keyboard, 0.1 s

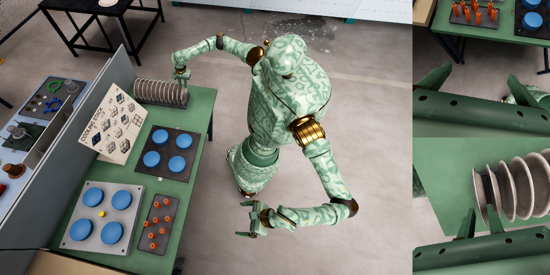R -177 977 946, -1 100 -9, -98 1 18, 24. L 129 887 101, -64 76 8, 25 11 96, 110. Base. Camera 1127, -2 87 49, 100 2 0

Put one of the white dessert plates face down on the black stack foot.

R> x24
